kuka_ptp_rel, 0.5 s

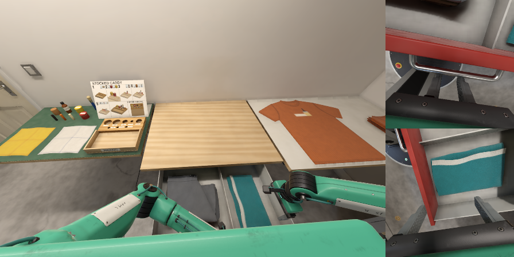R joints 25 88 -70 137 -127 63 -33, 274 -383 231, -1 0 -100, 100 2 -1, 100. L joints 37 -8 -118 96 35 -84 -59, 122 -151 65, 1 -1 -100, 0 -100 1, 30. Torso joints 735. Base. Camera 132 -9 878, 70 -4 -71, -6 -100 0

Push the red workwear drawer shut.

R: PTP_REL {A1 -0.02, A2 0.06, A3 -0.02, A4 0.02, A5 -0.03, A6 -0.08, A7 0.00}
L: PTP_REL {A1 4.84, A2 1.91, A3 3.01, A4 -2.11, A5 2.26, A6 2.57, A7 -5.29}
